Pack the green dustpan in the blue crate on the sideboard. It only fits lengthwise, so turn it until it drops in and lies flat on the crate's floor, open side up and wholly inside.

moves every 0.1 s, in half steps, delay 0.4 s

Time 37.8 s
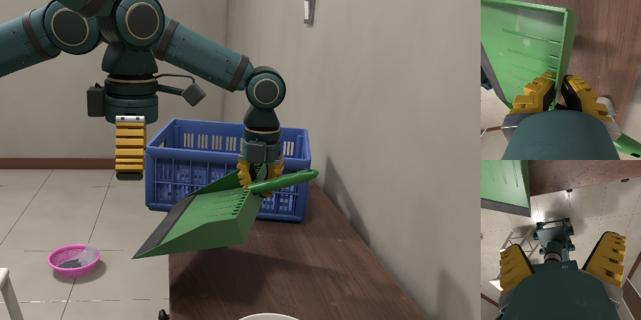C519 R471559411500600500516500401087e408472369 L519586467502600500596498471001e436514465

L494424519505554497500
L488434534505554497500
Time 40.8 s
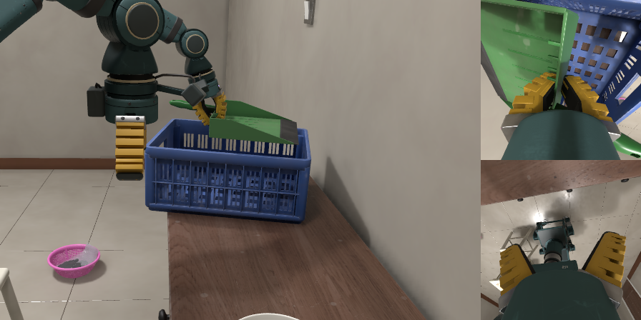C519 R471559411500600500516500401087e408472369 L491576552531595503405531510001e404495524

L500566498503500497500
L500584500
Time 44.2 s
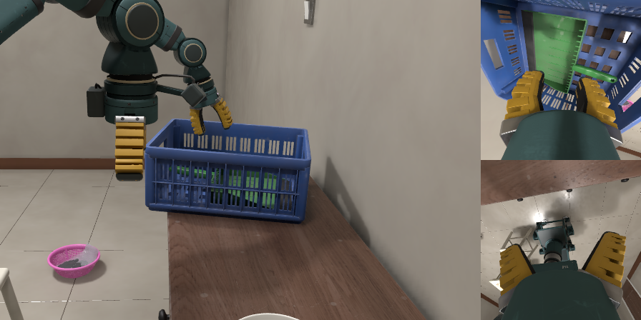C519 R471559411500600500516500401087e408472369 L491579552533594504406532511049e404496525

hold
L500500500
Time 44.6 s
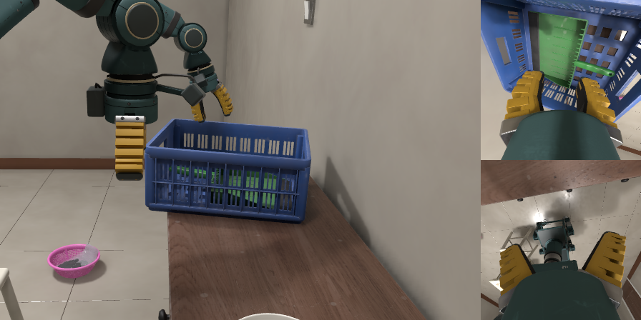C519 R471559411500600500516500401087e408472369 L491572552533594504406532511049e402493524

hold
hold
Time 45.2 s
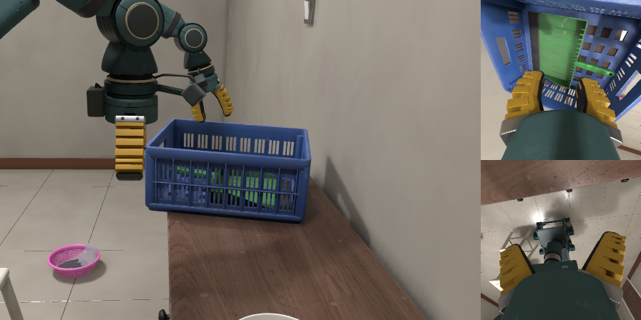C519 R471559411500600500516500401087e408472369 L491572552533594503406532511049e402493524

hold
hold
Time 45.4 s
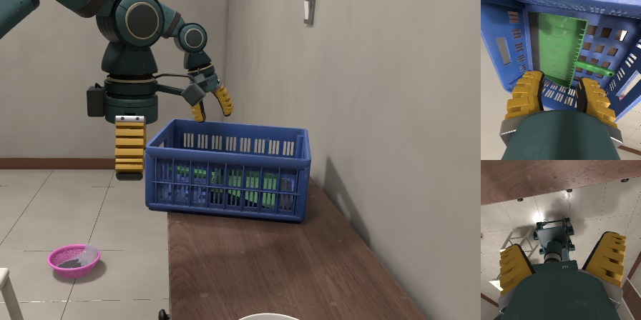C519 R471559411500600500516500401087e408472369 L491572552533594503406532511049e402493524

done
